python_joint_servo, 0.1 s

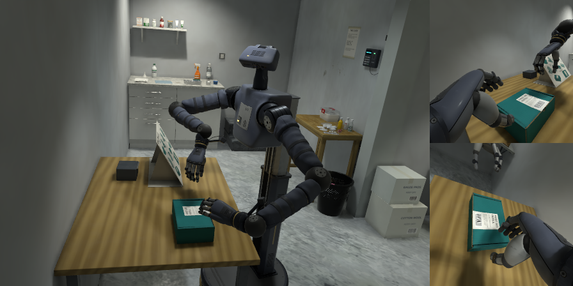R joints 73 20 -99 122 37 -63 64, 366 83 187, -3 5 -100, 64 77 2, 48, tips 15 15 125, 21 78 125, 4 79 125, -13 79 122, -27 81 109. L joints -14 64 -3 80 -26 71 105, 402 379 184, 2 -78 -62, -70 44 -57, 69, tips 15 -5 124, 21 -89 125, 3 -89 125, -12 -90 122, -27 -92 108. Torso joints 781. Base. Camera 849 1390 861, -37 -87 -34, -93 36 8
right.servo_j([1.279, 0.355, -1.730, 2.135, 0.638, -1.102, 1.111])
right.gripper.move(0.048)
right.move_thumb(0.015, 0.015, 0.125)
right.move_index(0.021, 0.078, 0.125)
right.move_middle(0.004, 0.079, 0.125)
right.move_ring(-0.013, 0.079, 0.122)
right.move_little(-0.027, 0.081, 0.109)
left.servo_j([-0.236, 1.114, -0.046, 1.388, -0.457, 1.237, 1.825])
left.gripper.move(0.069)
left.move_thumb(0.015, -0.005, 0.124)
left.move_index(0.021, -0.089, 0.125)
left.move_middle(0.003, -0.089, 0.125)
left.move_ring(-0.012, -0.090, 0.122)
left.move_little(-0.027, -0.092, 0.108)
torso.move(0.781)
base.move(0.000, 0.000, 0.000)

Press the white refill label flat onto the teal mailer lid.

finish()
